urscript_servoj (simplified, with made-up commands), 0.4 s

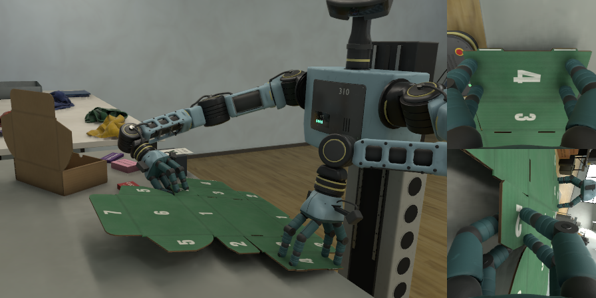R joints 68 35 -75 51 -47 94 77, 511 -149 838, -37 78 -51, -21 46 86, 3, tips 19 -14 131, 19 5 132, -19 10 132, -19 -8 132. L joints 60 76 -75 137 -117 79 62, 379 244 804, 23 0 -97, 97 0 23, 100, tips 19 58 132, 19 -58 131, -19 -58 131, -19 58 131. Torso joints 601. Base. Camera 898 825 1210, -46 -86 -24, -88 47 2
right: servoj([1.1906, 0.6119, -1.3065, 0.8908, -0.8221, 1.6439, 1.3387])
right: rq_move(249)
right: set_thumb([0.019, -0.014, 0.131])
right: set_index([0.019, 0.005, 0.132])
right: set_middle([-0.019, 0.010, 0.132])
right: set_ring([-0.019, -0.008, 0.132])
left: servoj([1.0485, 1.3247, -1.3062, 2.3913, -2.0407, 1.3812, 1.0828])
left: rq_move(26)
left: set_thumb([0.019, 0.058, 0.132])
left: set_index([0.019, -0.058, 0.131])
left: set_middle([-0.019, -0.058, 0.131])
left: set_ring([-0.019, 0.058, 0.131])
set_torso([0.601])
set_base([0.000, 0.000, 0.0000])

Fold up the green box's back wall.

right: servoj([1.1926, 0.6076, -1.3067, 0.8826, -0.8215, 1.6489, 1.3391])
right: rq_move(255)
right: set_thumb([0.019, 0.009, 0.119])
right: set_index([0.019, -0.026, 0.108])
right: set_middle([-0.019, -0.023, 0.109])
right: set_ring([-0.019, 0.025, 0.109])
left: servoj([1.0411, 1.3261, -1.3121, 2.3913, -2.0584, 1.3674, 1.0873])
left: rq_move(59)
left: set_thumb([0.019, 0.053, 0.133])
left: set_index([0.019, -0.048, 0.133])
left: set_middle([-0.019, -0.047, 0.133])
left: set_ring([-0.019, 0.048, 0.133])
